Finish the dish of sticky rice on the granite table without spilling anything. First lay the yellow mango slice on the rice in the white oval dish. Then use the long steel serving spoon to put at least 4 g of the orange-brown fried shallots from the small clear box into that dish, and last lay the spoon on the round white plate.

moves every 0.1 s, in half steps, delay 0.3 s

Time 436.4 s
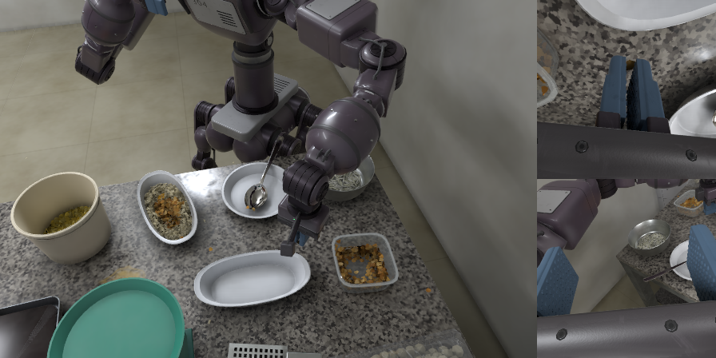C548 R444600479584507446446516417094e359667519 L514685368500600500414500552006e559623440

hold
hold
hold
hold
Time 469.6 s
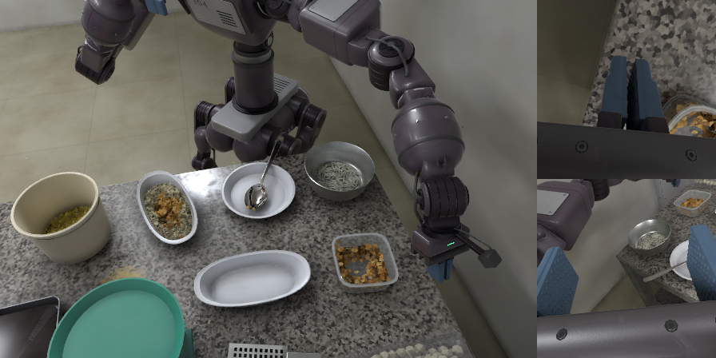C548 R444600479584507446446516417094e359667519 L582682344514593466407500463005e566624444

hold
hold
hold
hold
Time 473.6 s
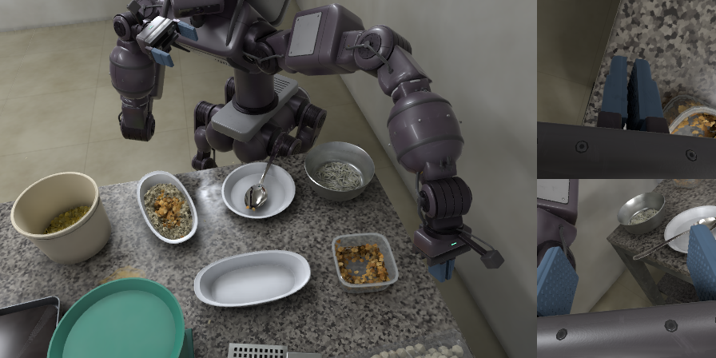C548 R442630475584507447447523419094e385711498 L582683344513594468407500462005e558615440

L496534512532500512500
L497530510527500510500
L496528506520500508500
L494516502512500504500
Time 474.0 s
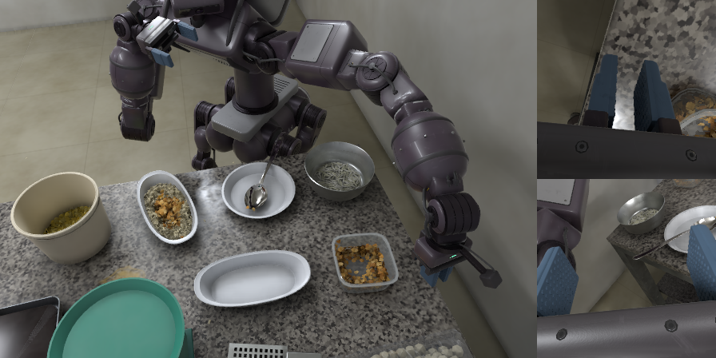C548 R442630475584507447447523419094e385711498 L581689346505599488407500462018e560629436

hold
L500500500
hold
hold
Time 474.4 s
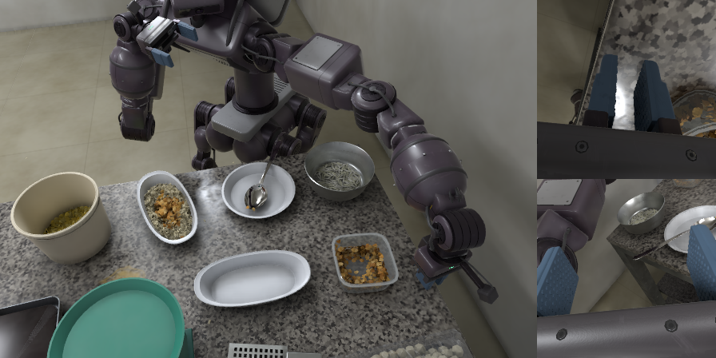C548 R442630475584507447447523419094e385711498 L580693347500600500407500462018e558644431

hold
hold
hold
hold
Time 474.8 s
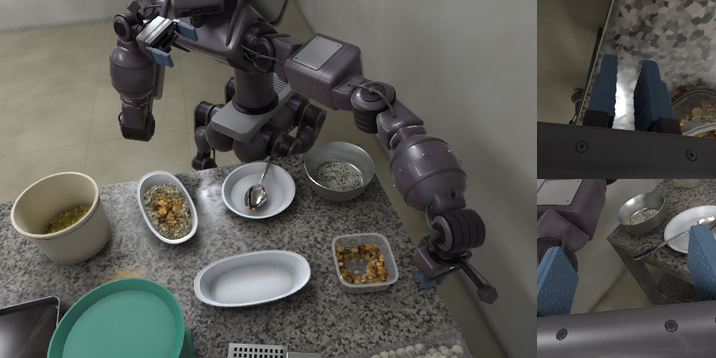C548 R442630475584507447447523419094e385711498 L580693347500600500407500462018e557644430

hold
hold
hold
hold
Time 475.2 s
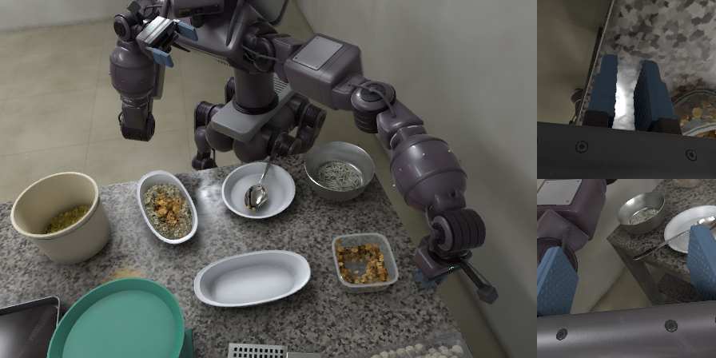C548 R442630475584507447447523419094e385711498 L580693347500600500407500462018e557644430

hold
hold
hold
hold
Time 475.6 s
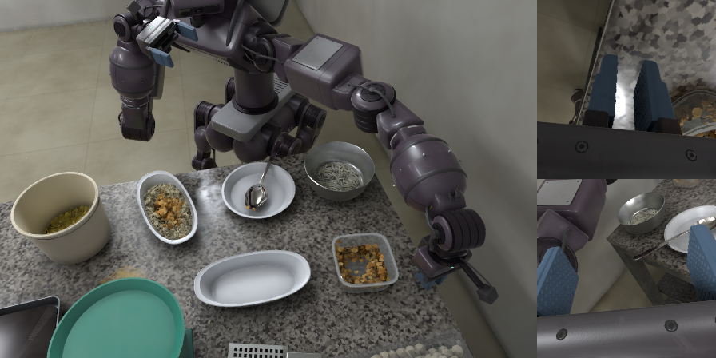C548 R442630475584507447447523419094e385711498 L580693347500600500407500462018e557644430

hold
hold
hold
hold
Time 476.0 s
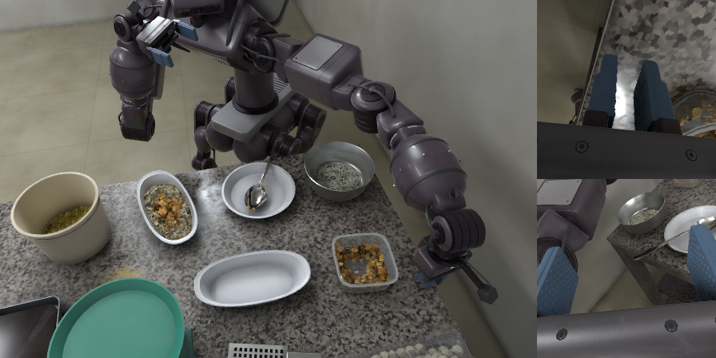C548 R442630475584507447447523419094e385711498 L580693347500600500407500462018e557644430

hold
hold
hold
hold
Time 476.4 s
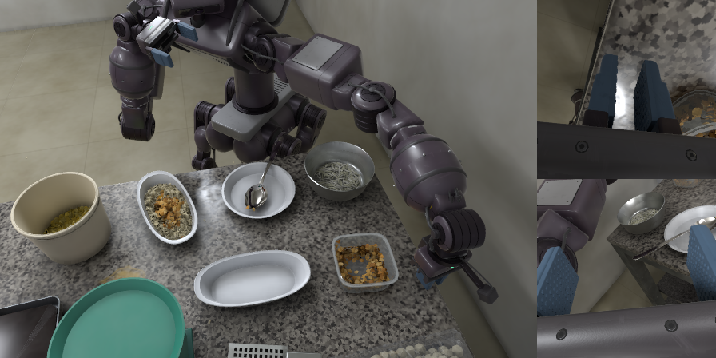C548 R442630475584507447447523419094e385711498 L580693347500600500407500462018e557644430

hold
hold
hold
hold
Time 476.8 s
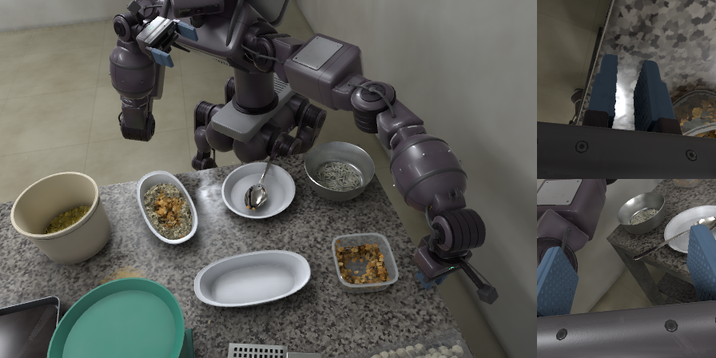C548 R442630475584507447447523419094e385711498 L580693347500600500407500462018e557644430

hold
hold
hold
hold
